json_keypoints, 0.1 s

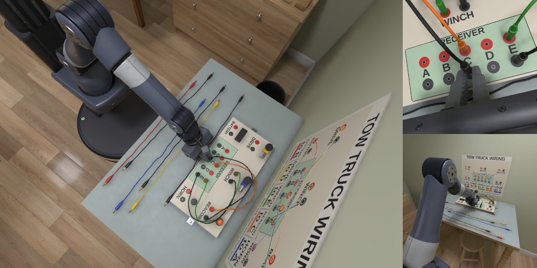R 674 3 42, 57 -2 -82, 0 -100 2, 10. Base. Camera 708 -176 831, -13 29 -95, 80 59 7
{"arm": {"points": [605.3, 4.9, 140.4, 674.2, 17.7, 41.8, 674.2, -12.6, 42.4]}, "base": [0.0, 0.0, 0.000]}

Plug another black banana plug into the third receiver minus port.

{"arm": {"points": [607.3, 5.1, 136.9, 675.7, 12.6, 38.0, 675.6, -7.4, 38.5]}, "base": [0.0, -0.1, 0.000]}
